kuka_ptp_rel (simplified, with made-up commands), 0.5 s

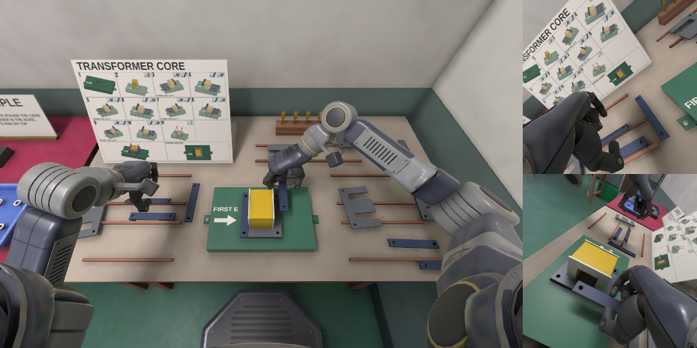R joints 38 62 -79 86 96 -81 -43, 416 -58 69, -24 0 -97, 0 100 0, 8, tips 18 30 107, 18 62 108, 6 45 63, -10 42 56, -22 42 51. L joints 90 40 -81 133 37 -92 21, 381 270 113, 0 0 -100, -100 0 0, 28, tips 16 -17 106, 16 -77 107, 7 -44 74, -10 -40 66, -22 -39 60. Torso joints 522. Base. Head 0 55. Camera 105 0 593, 57 0 -82, 0 -100 0

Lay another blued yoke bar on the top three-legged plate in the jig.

R: PTP_REL {A1 -0.24, A2 -1.25, A3 -0.82, A4 -0.25, A5 -0.91, A6 0.68, A7 -0.71}
R: GRIP(0.0)
L: PTP_REL {A1 0.10, A2 -0.07, A3 -0.14, A4 -0.01, A5 -0.09, A6 0.08, A7 -0.05}
L: GRIP(28.2)
